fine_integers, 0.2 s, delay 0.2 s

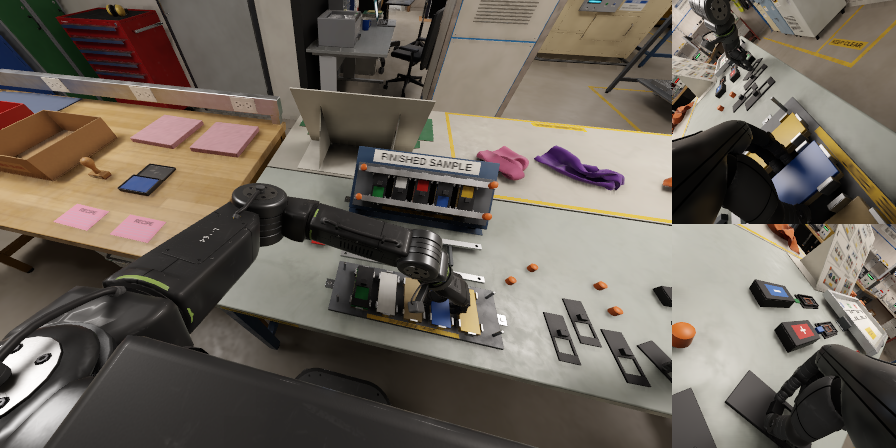R 331 -629 897, 0 0 -100, 45 -89 0, 5, tips 13 26 104, 13 51 106, 5 37 62, -9 33 56, -18 33 49. L 345 -179 908, 3 0 -100, 0 100 0, 40, tips 12 -13 105, 20 -65 105, 5 -65 105, -9 -36 47, -18 -35 42. Base. Camera 126 14 1425, 60 14 -79, 22 -97 0
33103,-62928,89724,-30552,-7277,26,526,1255,2607,10430,1325,5112,10567,512,3676,6236,-853,3341,5587,-1832,3308,4945,34521,-17884,90791,-7,31113,18,3979,1243,-1264,10456,1961,-6500,10548,509,-6505,10549,-865,-3641,4697,-1839,-3534,4231,0,0,0

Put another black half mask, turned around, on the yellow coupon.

33120,-62886,89785,-30553,-7277,25,0,1356,3732,10063,1494,3849,10112,509,3678,5988,-853,3341,5387,-1732,3308,4795,35389,-16224,93176,-9,31112,23,5012,1242,-794,10454,1958,-7067,10547,508,-7073,10548,-859,-3396,5163,-1790,-3322,4636,6,6,-1
